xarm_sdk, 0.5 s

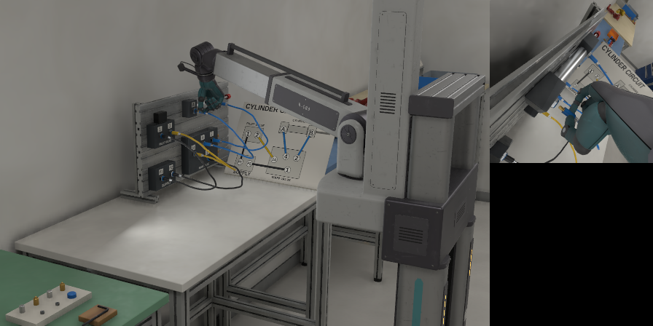R 735 -246 275, 2 33 -94, -1 -94 -33, 0, tips 19 37 104, 21 57 104, 7 32 70, -8 28 64, -17 31 56. Base. Camera -570 1953 809, 44 -85 -27, -89 -46 0
arm.set_servo_cartesian([734.8, -246.0, 274.6, -160.9, -0.9, -0.8])
arm.set_gripper_position(0)
arm.move_thumb(19.2, 37.0, 103.9)
arm.move_index(21.1, 57.2, 104.3)
arm.move_middle(6.9, 32.2, 70.0)
arm.move_ring(-7.7, 28.4, 63.6)
arm.move_little(-17.2, 30.8, 56.3)
base.move(0.0, 0.0, 0.0)

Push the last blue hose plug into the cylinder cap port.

arm.set_servo_cartesian([738.5, -246.8, 273.6, -160.3, -0.5, -0.6])
arm.move_thumb(20.3, 45.2, 98.7)
arm.move_index(21.1, 49.2, 99.8)
arm.move_middle(6.9, 32.2, 70.1)
arm.move_ring(-8.2, 28.6, 61.9)
arm.move_little(-16.7, 31.6, 56.7)
